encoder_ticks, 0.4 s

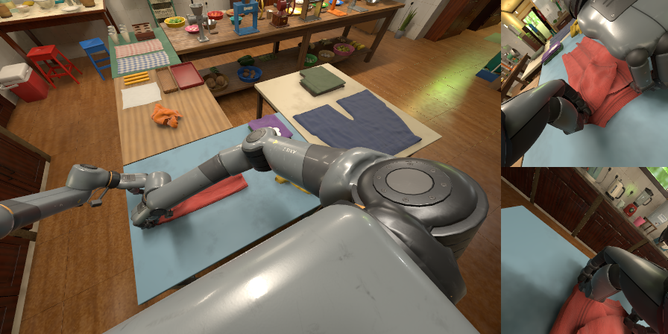R joints 63 8 -91 74 72 -32 -11, 445 220 24, 1 1 -100, 0 100 1, 0, tips 15 43 121, 24 57 124, 6 57 125, -13 51 121. L joints 71 45 -126 52 1 50 57, 585 218 23, -1 1 -100, 1 100 1, 0, tips 17 -50 118, 24 -55 124, 6 -56 124, -13 -52 121. Torso joints 706. Base. Camera 113 -32 688, 49 -25 -83, -46 -89 0
2769,2144,1014,2894,2870,1687,1925,0,15,43,121,24,57,124,6,57,125,-13,51,121,2852,2560,614,2638,2061,2622,2702,0,17,-50,118,24,-55,124,6,-56,124,-13,-52,121,706,0,0,2048

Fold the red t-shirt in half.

2776,2192,1029,2960,2863,1683,1942,0,21,69,108,23,39,116,6,47,120,-13,51,121,2886,2588,631,2692,1999,2602,2759,0,21,-66,109,23,-40,116,6,-47,120,-13,-51,121,705,0,0,2048
